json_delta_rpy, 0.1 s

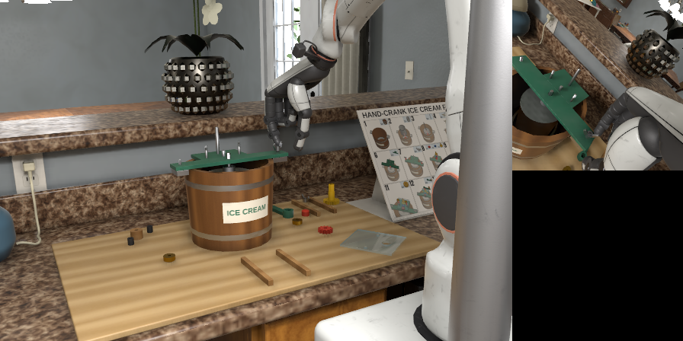R 649 -43 222, 0 0 -100, 96 29 0, 24, tips 21 36 176, 21 99 178, 9 62 105, -14 57 94, -30 55 84. Base. Camera -346 516 430, 88 -42 -24, -44 -90 -3

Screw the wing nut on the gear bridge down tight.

{"arm": {"position": {"x": -5.7, "y": -1.7, "z": 0.3}}}
